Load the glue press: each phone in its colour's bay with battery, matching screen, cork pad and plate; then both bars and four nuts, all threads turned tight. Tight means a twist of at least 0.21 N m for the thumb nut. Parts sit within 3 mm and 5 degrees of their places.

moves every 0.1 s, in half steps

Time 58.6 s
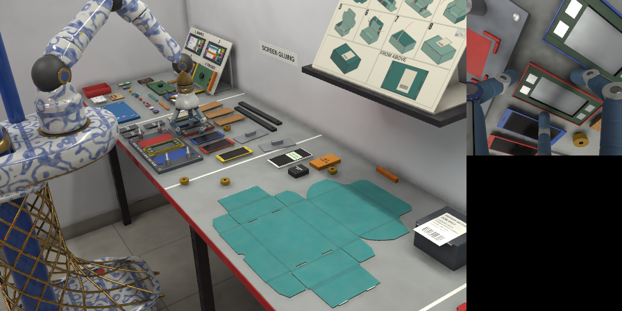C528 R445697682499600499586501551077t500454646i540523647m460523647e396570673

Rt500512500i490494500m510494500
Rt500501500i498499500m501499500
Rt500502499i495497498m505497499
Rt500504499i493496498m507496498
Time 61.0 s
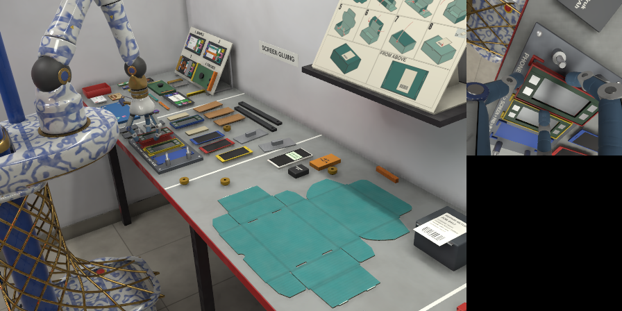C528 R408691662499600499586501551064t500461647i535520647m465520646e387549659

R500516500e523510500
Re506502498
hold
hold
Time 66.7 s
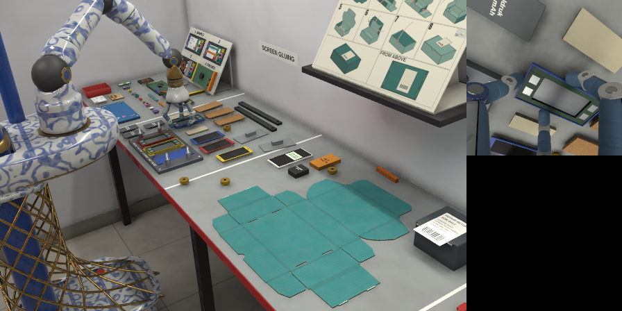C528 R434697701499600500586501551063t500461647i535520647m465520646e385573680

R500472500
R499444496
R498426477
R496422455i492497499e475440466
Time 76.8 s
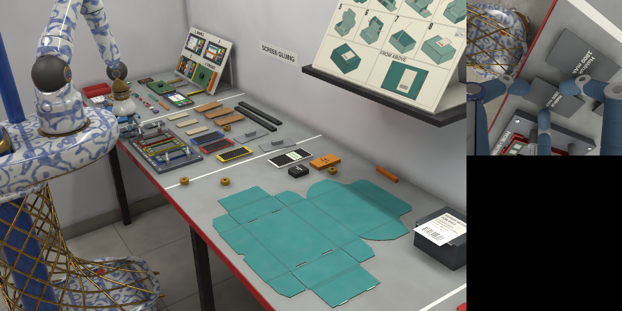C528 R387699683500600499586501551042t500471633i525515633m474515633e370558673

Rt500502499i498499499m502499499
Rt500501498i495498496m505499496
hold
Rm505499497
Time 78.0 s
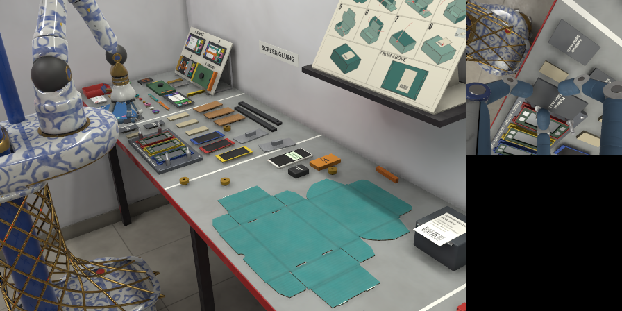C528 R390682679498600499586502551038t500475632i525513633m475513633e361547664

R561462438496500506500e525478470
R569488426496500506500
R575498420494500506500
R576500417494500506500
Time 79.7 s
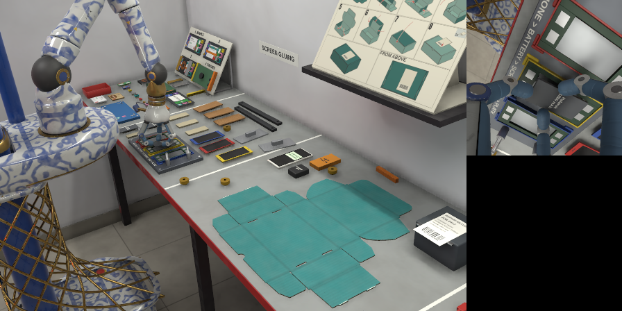C528 R420693647488599493585514551038t500476632i525514633m475513633e397556660

R499506498502500495500m505499498
R499508498i495498498
R499506498
R500504500
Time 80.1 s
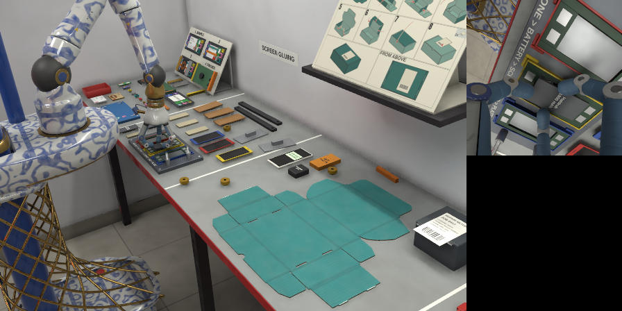C528 R420695646491599494585511551037t500477631i525513633m475513633e399556659

hold
R502500499
R503500501t500499500
hold
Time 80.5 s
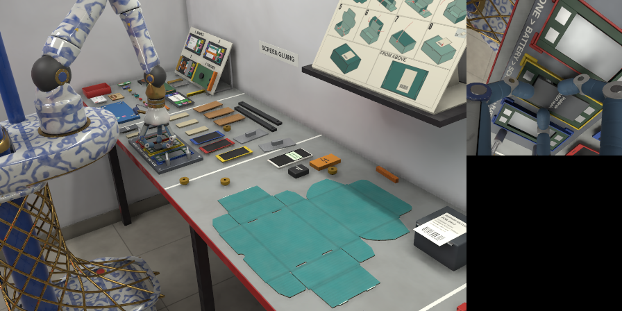C528 R420695647491599494585511551037t500477631i525513633m475513633e399556659

hold
hold
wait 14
R498498501494504506500
R497496499489506510500
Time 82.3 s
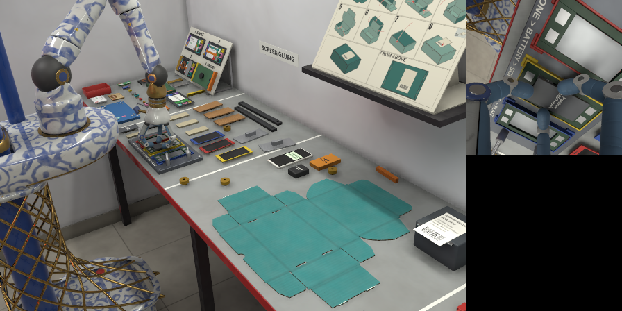C528 R420695647487599491586515549037t500476631i525513633m475513633e398557661

R500498500490504508500
hold
R502500499
R503498501
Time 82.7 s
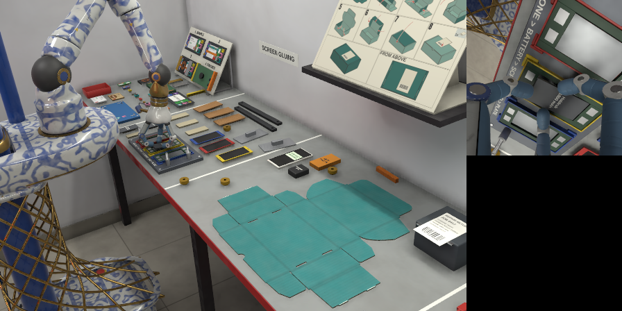C528 R420694646485598488586519548037t500476631i525513633m475513633e396560665

hold
hold
hold
hold
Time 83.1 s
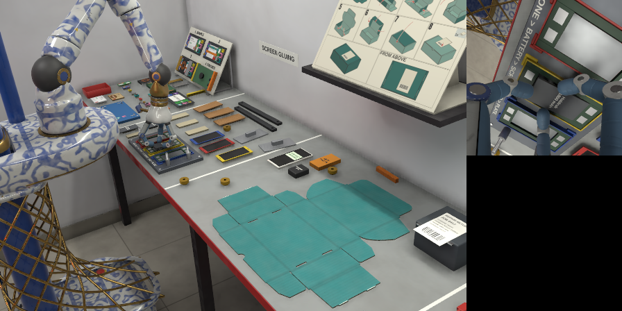C528 R420694647485598488586519548037t500476631i525513633m475513633e396560665

hold
hold
hold
hold
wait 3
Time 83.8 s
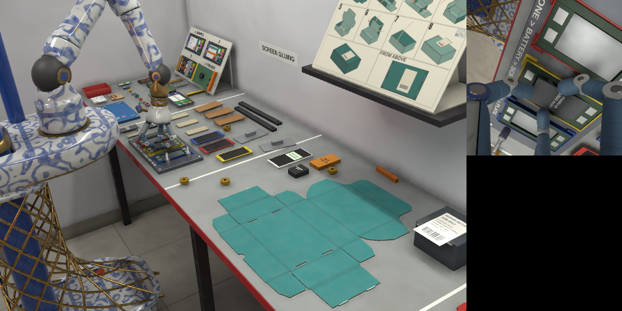C528 R420694647485598488586519548037t500476631i525513633m475513633e396560665

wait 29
Ri496499498m504499498
Rt500497501i498501499m502500499
Rt500493502i501503500m499502500
R500500500t500492502i503504500m497503500
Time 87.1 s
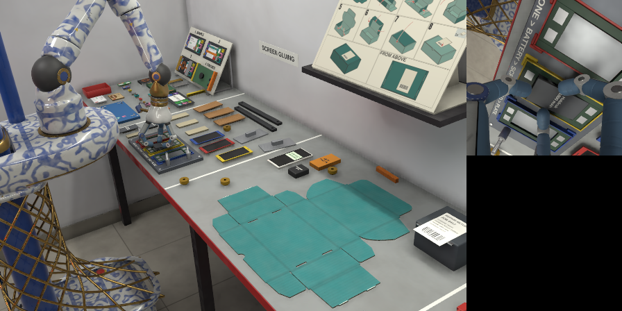C528 R420694647485598488586519548041t500472632i525514633m475514633e396560665

Rm497504500
hold
R500490500t500497502i503502503m497502503
R498464501
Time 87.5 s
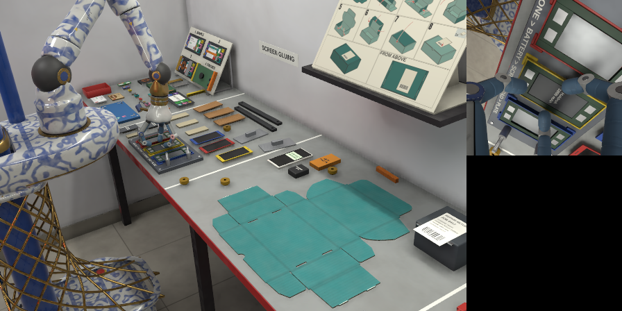C528 R420692647485598488586519548051t500467634i529517634m471517634e395559664

R491440510
R475430530501500497500
R457442552503500497500
R440468568505500496500e421472499
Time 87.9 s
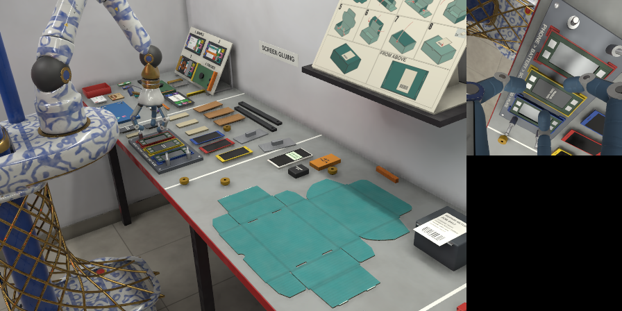C528 R414680655487599490586516548053t500466635i530518636m470517636e382549661

R431488580504500494500e424486508
R428498583504498494500e431490508
R430500583506498494500e436494506
R432500582508498493500e437496503
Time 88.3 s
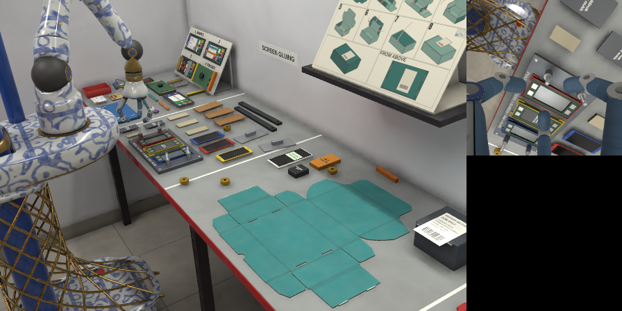C528 R398679673493600494586510549053t500466635i530518636m470517636e366547663

R430500583508498493500
R430500583506498494500
R432510578506498494500
R440532568
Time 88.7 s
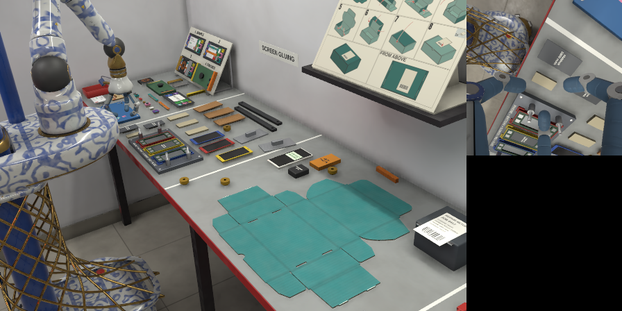C528 R383681691498600497586503551053t500466635i530518636m470517636e352548665

R457552552505500496500
R478558527
R495548508
R502524499
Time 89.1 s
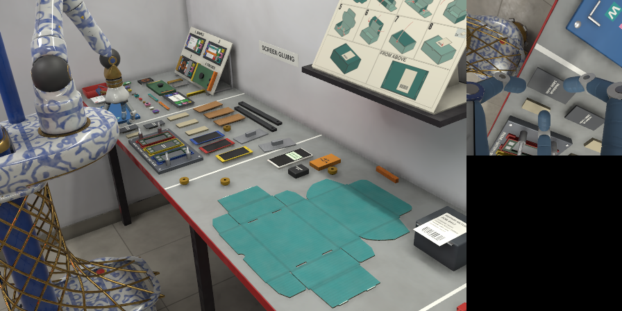C528 R379692696500600499586501551053t500466635i530518636m470517636e350556673

R502506499
hold
hold
hold
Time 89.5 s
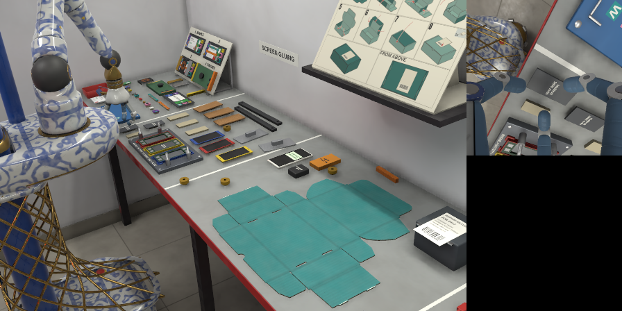C528 R379692696500600499586501551053t500466635i530518636m470517636e351557673

R502514499e502510510
R502528499500498500500
R500532500
R499528498
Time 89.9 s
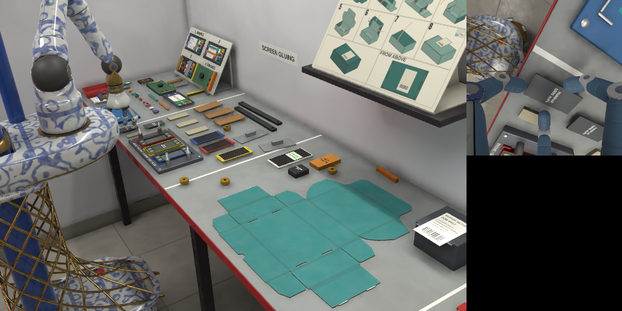C528 R379698696500600499586501552053t500466635i530518636m470517636e353560676

R499514498
R500504500
R500500500
Rt500507498i495497497m505497497
Rt500512498i490494497m510494497
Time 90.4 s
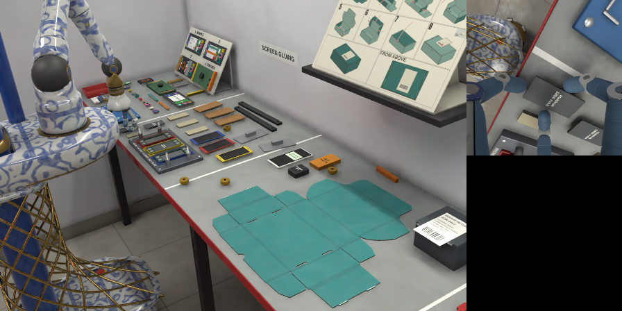C528 R379699696500600499586501552053t500466635i530518636m470517636e354561677

R500500500t500512498i490494497m510494497
Rt500506499i492495499m508495499
Rt500493500i496498497m503499497
Rt500493500i494498496m505499496
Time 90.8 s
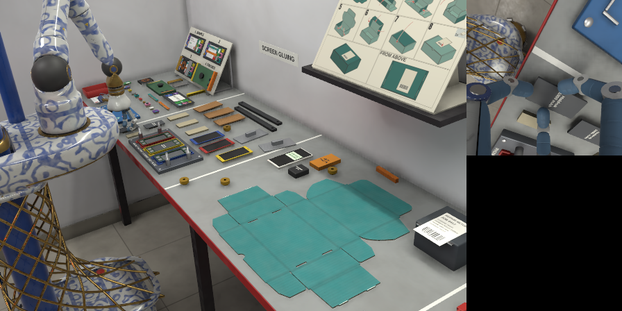C528 R379699696500600499586501552037t500475634i525513635m475512634e354561677

Ri495498496m505499496
hold
hold
hold
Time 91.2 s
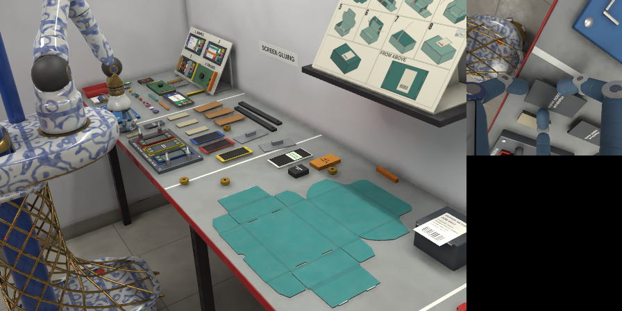C528 R379699696500600499586501552041t500469634i525512633m475512633e354561677

R500486500
R500470500
R501450497
R504436494
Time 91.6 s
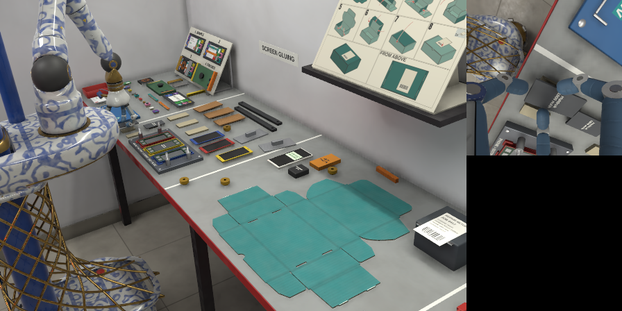C528 R379693696500600499586501552041t500469634i525512633m475512633e352557674

R519430481499500503500
R536432464498500505500
R556456444496502506500e529470468
R567484431495502504500e544486486
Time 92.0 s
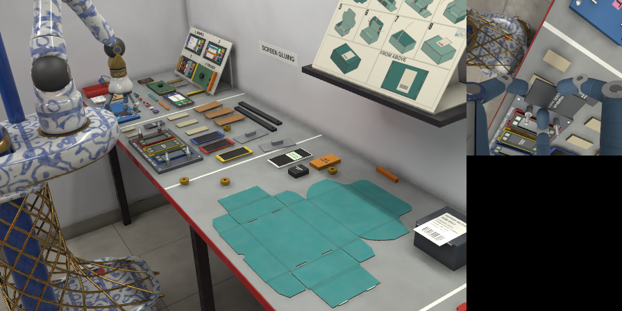C528 R387680688496600498586504551041t500469634i525512633m475512633e354548664

R572498427496500506500e559494494
R575500424496500506500e564498496
R574504427496500506500
R566514429495500504500
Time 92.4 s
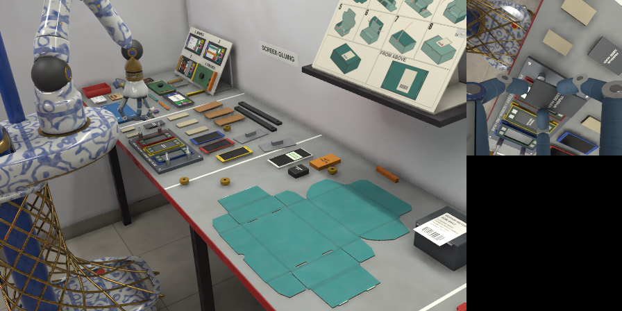C528 R402680672492600496586509551041t500469634i525512633m475512633e368547663

R554536444495500504500
R538554463
R519556481498500501500
R506544494
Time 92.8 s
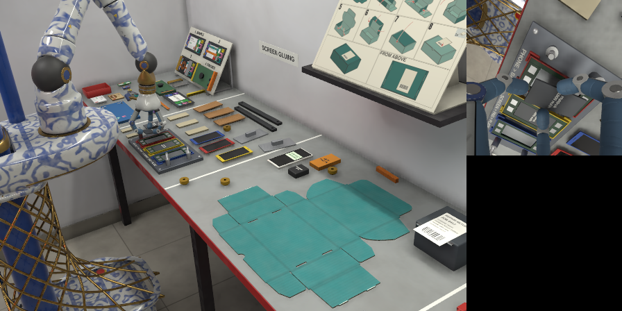C528 R411690663489599494585512551041t500469634i525512633m475512633e383554666

R499524498
hold
R500500500
hold
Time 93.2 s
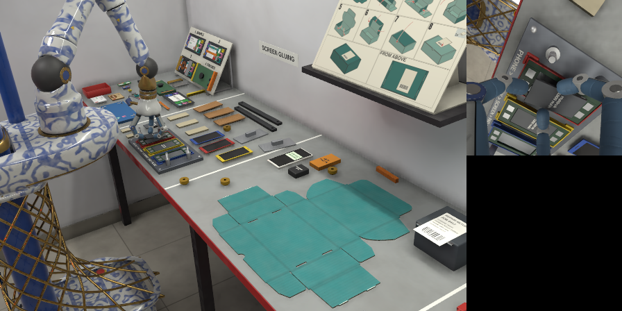C528 R411693663490599494585512551041t500469634i525512633m475512633e385556667

hold
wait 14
R500500500
R498504501502504495500
R498510501504508488500
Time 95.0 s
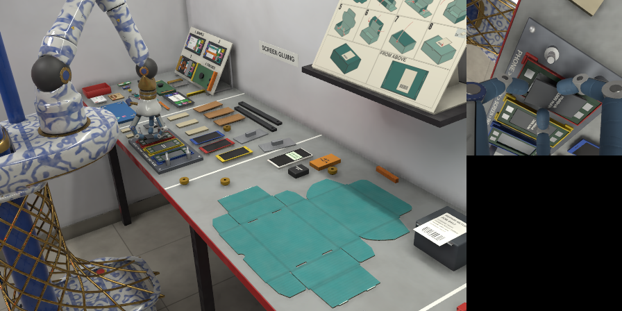C528 R411693663491599494586511550041t500469634i525512633m475512633e385556667

R499510498503506490500
R499508498
R500504500500502500500
R503500501
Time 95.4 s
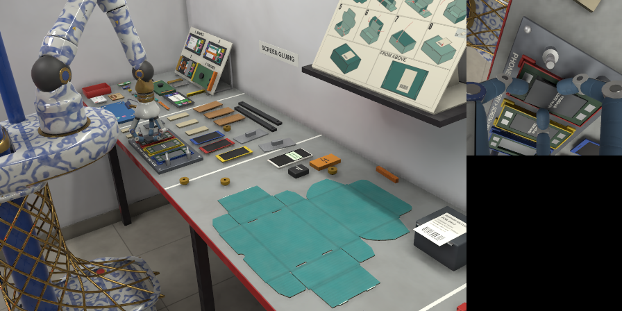C528 R411695663495600496588506547041t500469634i525512633m475512633e387556666

hold
R503500501
hold
hold
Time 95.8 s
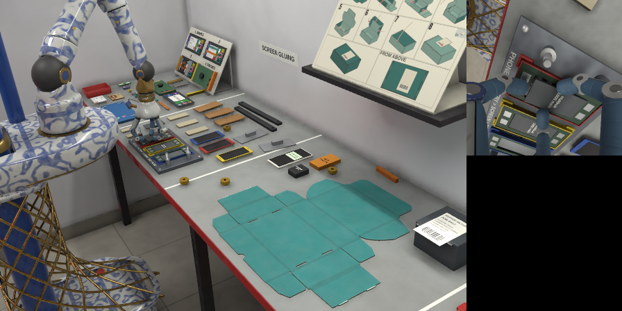C528 R411695663495600496588506547041t500469634i525511633m475512633e387556666

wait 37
Ri495500498m505499498
Ri497502499m503501499
Rt500499500i501504500m499503500
Rt500498499i503505500m497504500
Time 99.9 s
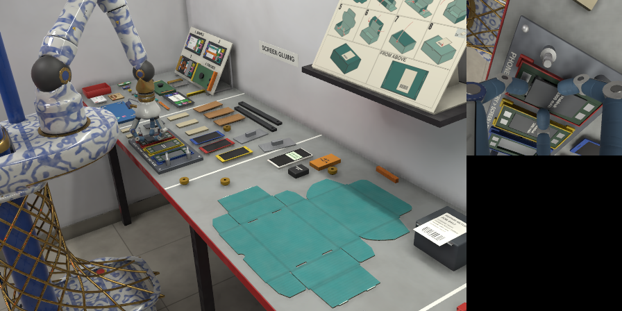C528 R411695663495600496588506547043t500469634i525514633m475514633e387556666

hold
hold
R500490500t500498502i503502503m497502503
R500466500t500498503
